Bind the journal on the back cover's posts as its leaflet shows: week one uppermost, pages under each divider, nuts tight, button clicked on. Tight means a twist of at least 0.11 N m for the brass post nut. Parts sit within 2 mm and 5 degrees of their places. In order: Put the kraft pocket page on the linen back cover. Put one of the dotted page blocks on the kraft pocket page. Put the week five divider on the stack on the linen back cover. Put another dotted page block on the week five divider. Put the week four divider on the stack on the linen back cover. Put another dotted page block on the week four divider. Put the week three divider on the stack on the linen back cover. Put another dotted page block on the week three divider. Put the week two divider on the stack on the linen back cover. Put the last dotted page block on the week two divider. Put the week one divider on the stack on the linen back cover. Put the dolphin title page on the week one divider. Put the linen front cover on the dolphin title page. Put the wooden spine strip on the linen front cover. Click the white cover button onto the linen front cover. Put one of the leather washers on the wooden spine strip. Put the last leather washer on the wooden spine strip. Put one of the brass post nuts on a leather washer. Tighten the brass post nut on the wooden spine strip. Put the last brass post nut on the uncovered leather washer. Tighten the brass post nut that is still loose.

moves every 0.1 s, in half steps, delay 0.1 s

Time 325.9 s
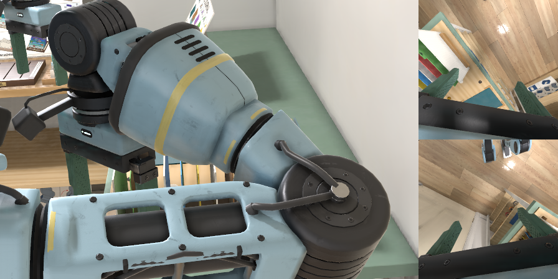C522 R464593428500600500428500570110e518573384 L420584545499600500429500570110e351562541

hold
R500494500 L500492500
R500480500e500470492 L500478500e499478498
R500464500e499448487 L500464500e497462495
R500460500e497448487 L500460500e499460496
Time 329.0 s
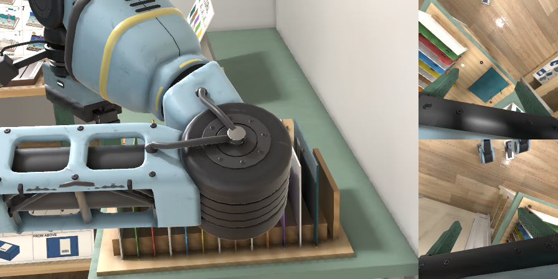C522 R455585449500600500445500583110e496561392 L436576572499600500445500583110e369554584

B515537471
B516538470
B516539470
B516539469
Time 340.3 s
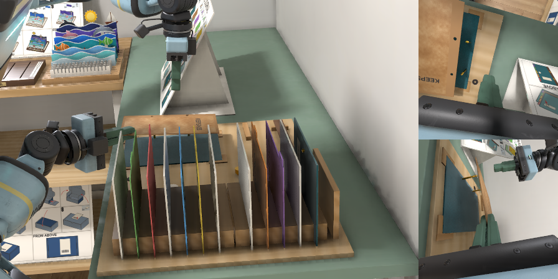C522 R451630594576509564504400509001e385642487 L473625643490600499496500600000e414565685

hold
hold
R502502517498500500500
R502504533496500499500
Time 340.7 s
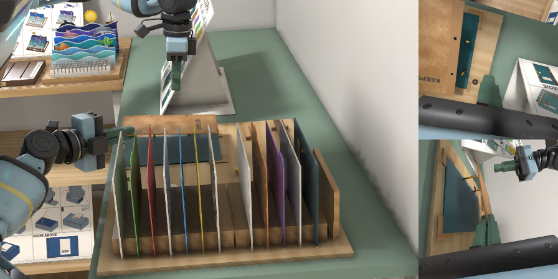C522 R451630596576509564504400509001e386641488 L473625643490600499496500600000e414565685

R501508527496500499500
R499512510
R500512500
R500512498
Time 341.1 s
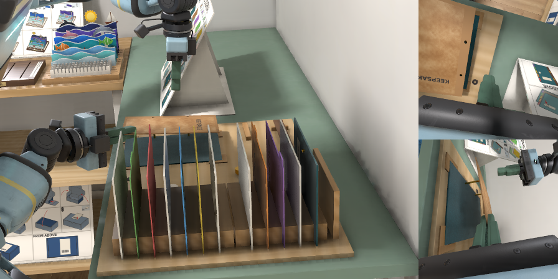C522 R451632599576510564503401511001e386641491 L473625643490600499496500600000e414565685

R500514500498500500500
R500516500496500501500
R500516500493500502500
R502516500493500502500
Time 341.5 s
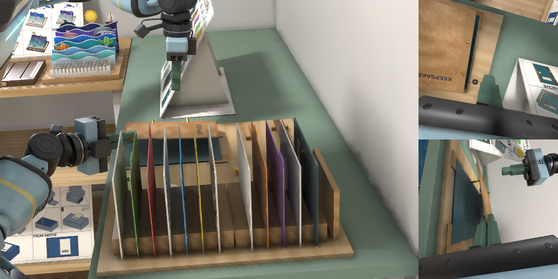C522 R451635599576512564504401514001e386641491 L473625643490600499496500600000e414565685

R501516502493500502500
R500516502
R500510500498500501500
R500502500
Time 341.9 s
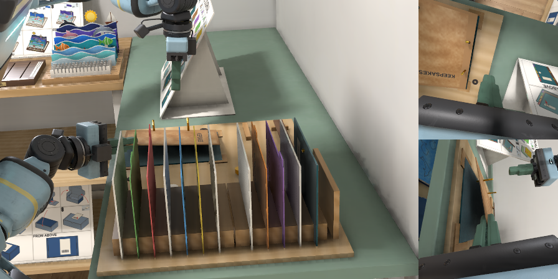C522 R451639599576515564505402517001e387641491 L473625643490600499496500600000e414565685

hold
hold
R500500500500500500540
R500500500500500500540
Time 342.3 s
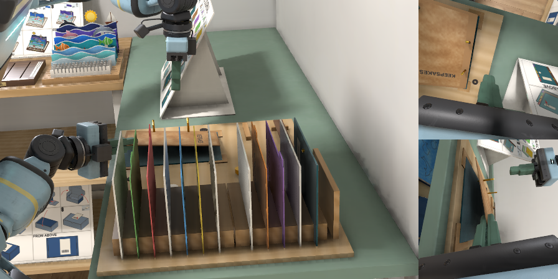C522 R452638600576516564506402518005e387641491 L473625643490600499496500600000e414565685

R500500500500500498539
hold
hold
hold
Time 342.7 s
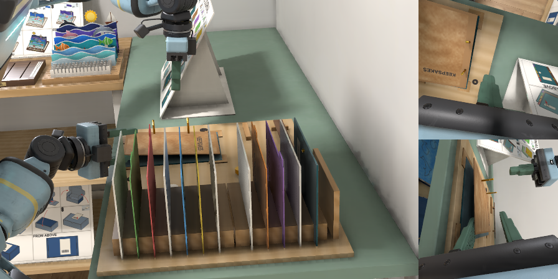C522 R452638600576515564505402517044e387641491 L473625643490600499496500600000e414565685

R497500495
R486500476
R473498454
R468494438499494498500
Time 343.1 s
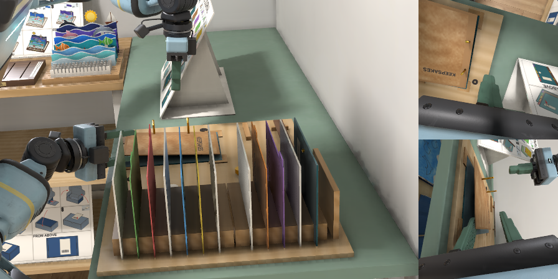C522 R449638594576515564505402517044e384641486 L473625643490600499496500600000e414565685

R470488430496488491470
R477480420496482484500e523492386
R484474409495476480500
R489468404495472480500
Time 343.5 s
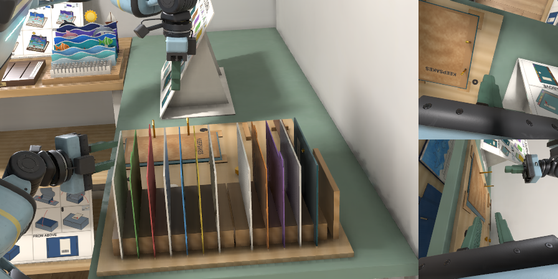C522 R443635576568510573493402521014e388639461 L473625643490600499496500600000e414565685

R491466405495472478500
R493466405495474478500
R495466406495474478500
R497470415497478479500
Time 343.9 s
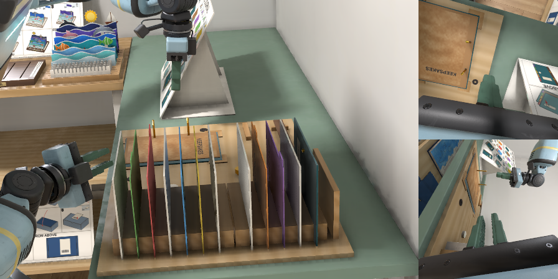C522 R442628555553504585473406521014e396626433 L473625643490600499496500600000e414565685

R495474424497480479500
R492478434499482481500
R493484447498484485500e400482489
R493492455495488486500e410490504
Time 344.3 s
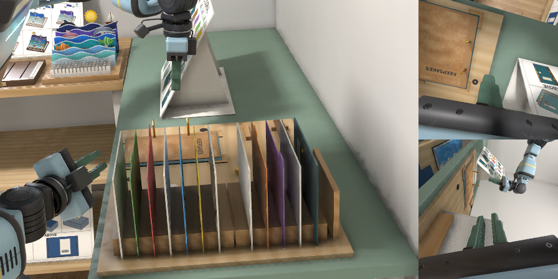C522 R441623540541499591458411518014e382616422 L473625643490600499496500600000e414565685

R494490457497490487500e430490507
R495486455498488485500e449486499
R493480445495482480500e469472486
R492474436491478477500e485460471
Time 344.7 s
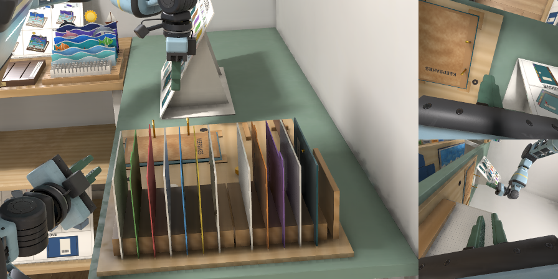C522 R440620529531498595446417516014e371612420 L473625643490600499496500600000e414565685

R494470436490476475500e501456465
R498470444488476474500e513458464
R504468452486478474500e525460465
R510468459486478476500
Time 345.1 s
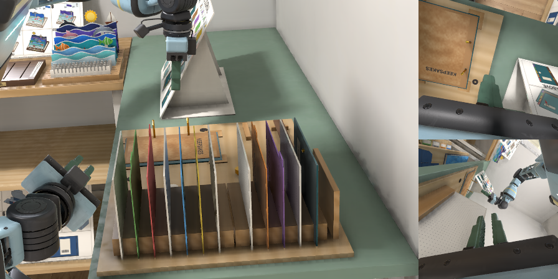C522 R439614516513503599429431512014e373602412 L473625643490600499496500600000e414565685

R515466467486478476500
R518466470484480475500
R524470471482480475500
R528474472482482475500
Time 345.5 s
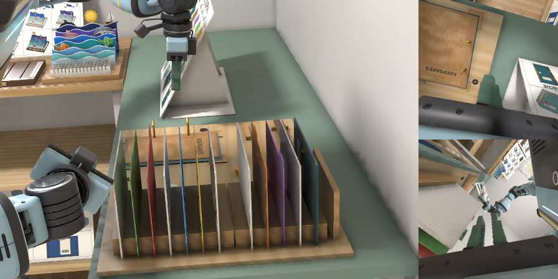C522 R443606509499514599415447507014e383595406 L473625643490600499496500600000e414565685

R528480470481482477500
R526486470479484476500
R526494470478486474500
R524500471478486474500e534466488
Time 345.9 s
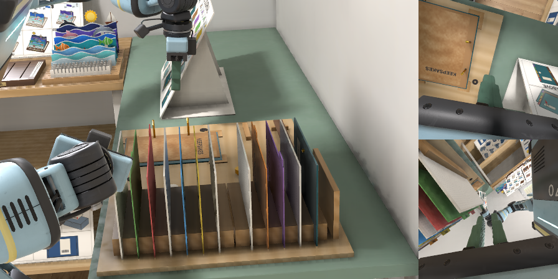C522 R449603502491531595406465503014e393589403 L473625643490600499496500600000e414565685

R521508472477488476500
R519514474477490476500
R514520477477490476500
R511526482476490473500
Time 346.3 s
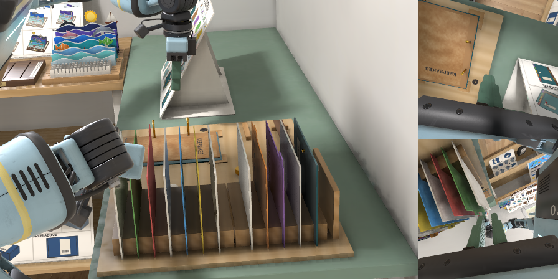C522 R454606497491548587401484499014e397583402 L473625643490600499496500600000e414565685

R507530489476492473500
R503530495477496478500
R502518499485498486500
hold
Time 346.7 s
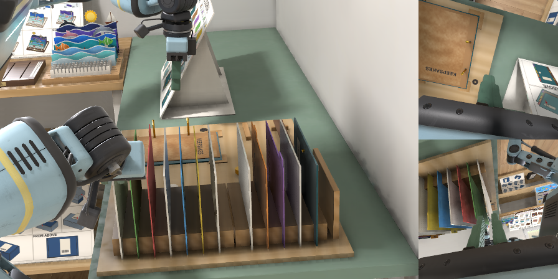C522 R455612495496562579400500496014e399580401 L473625643490600499496500600000e414565685

hold
R500502502
R498510510
R497518520
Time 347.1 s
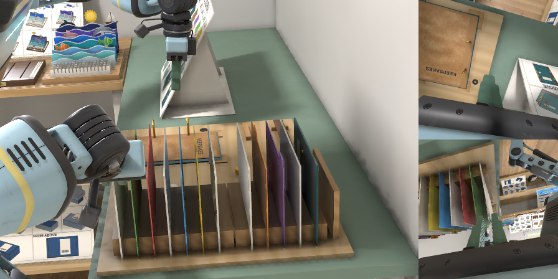C522 R455613496497562578400500496014e399581401 L473625643490600499496500600000e414565685

R500520525
R500520525
R499522527500502500500
R500520525
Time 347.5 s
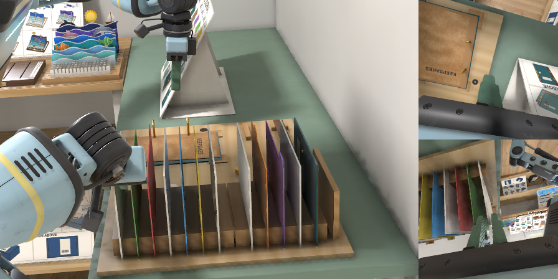C522 R454617502497562578400500496014e401588404 L473625643490600499496500600000e414565685

R500512515
hold
hold
R498500500500500500486
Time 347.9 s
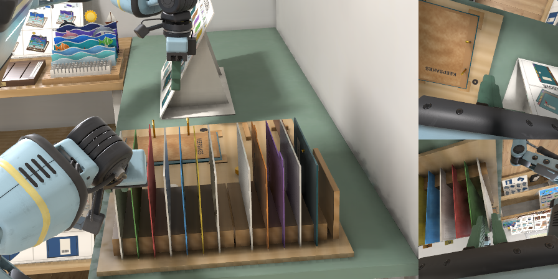C522 R454619504497562578400500496014e402591405 L473625643490600499496500600000e414565685

hold
R500500500
hold
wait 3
R502468500
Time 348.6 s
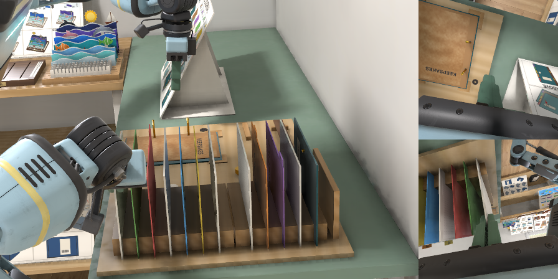C522 R454619504497562578400500496002e402591405 L473625643490600499496500600000e414565685

R501434502504500501500
R500416515515500500500
R499410529527500499500
R499410535533500500500
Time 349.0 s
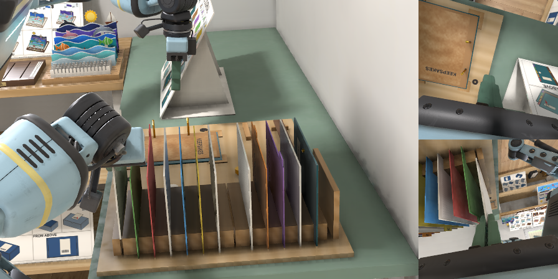C522 R454605506497556583400500496002e405589405 L473625643490600499496500600000e414565685

R499412535537500501500
R499412535539500502500
R499414535537500501500e517534521
R501424529535500507500e519532521
